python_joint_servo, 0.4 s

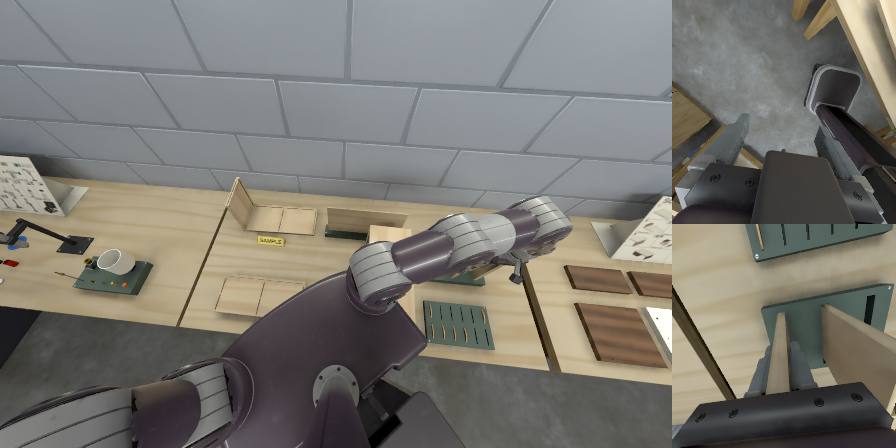R joints 109 71 6 66 6 35 -74, -96 -677 930, 5 -5 -100, 65 76 0, 19. L joints 81 9 33 119 0 19 -81, 102 460 1080, 0 0 -100, 1 -100 0, 94. Torso joints 874. Base. Head -34 60. Camera -7 -41 1733, 41 -28 -87, -57 -82 0
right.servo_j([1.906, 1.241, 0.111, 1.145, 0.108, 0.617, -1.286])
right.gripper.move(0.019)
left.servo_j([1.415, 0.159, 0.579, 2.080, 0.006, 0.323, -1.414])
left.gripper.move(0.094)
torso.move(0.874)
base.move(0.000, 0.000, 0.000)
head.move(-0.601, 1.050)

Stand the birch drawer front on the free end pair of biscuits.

right.servo_j([1.908, 1.139, 0.113, 1.213, 0.111, 0.648, -1.289])
right.gripper.move(0.000)
